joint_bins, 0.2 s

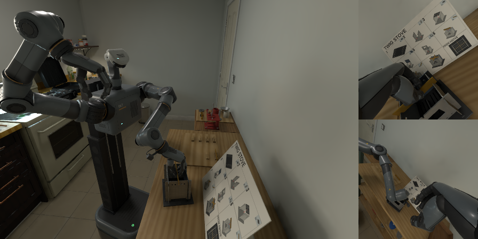R joints 75 129 -28 101 147 -96 -13, 337 -387 542, 1 4 -100, 80 60 3, 28, tips 16 24 123, 26 69 124, 6 69 125, -15 69 121. L joints 104 0 -94 72 69 -89 119, 554 -205 140, 6 5 -100, -91 -42 -7, 0, tips 17 -38 123, 24 -55 124, 6 -53 125, -13 -52 121. Torso joints 669. Camera 815 -789 710, -37 83 -42, 91 41 2

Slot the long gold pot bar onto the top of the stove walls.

128 128 128 128 128 128 128 75 128 128 128 128 128 128 128 128 128 128 128 128 129 130 130 129 129 127 127 9 128 131 128 128 126 128 128 126 128 128 127 128 128
